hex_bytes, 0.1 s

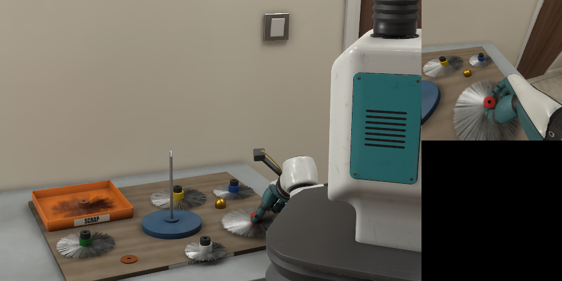R 121 668 1538, -51 85 15, 28 0 96, 13, tips 15 26 124, 15 66 125, 6 44 69, -10 40 60, -21 40 55. Base. Camera 1468, 0 29 96, 100 0 0

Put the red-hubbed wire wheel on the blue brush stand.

8937977838368037AEFFF8008008008008008008008007F48008008007FC7FD7F3800800800
